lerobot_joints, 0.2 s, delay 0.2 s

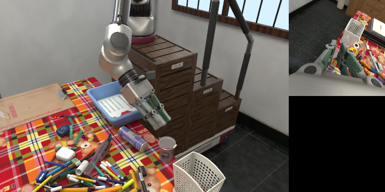R joints -52 53 75 69 43 74, 614 596 148, -25 73 -64, 95 32 0, 14. Camera 974 1056 612, -46 -70 -54, -84 55 0
{"j1.pos": -52.3, "j2.pos": 52.7, "j3.pos": 74.9, "j4.pos": 69.4, "j5.pos": 43.3, "j6.pos": 73.6, "grip.pos": 13}

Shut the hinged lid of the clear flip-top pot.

{"j1.pos": -48.1, "j2.pos": 48.3, "j3.pos": 79.9, "j4.pos": 73.6, "j5.pos": 48.3, "j6.pos": 67.9, "grip.pos": 77}
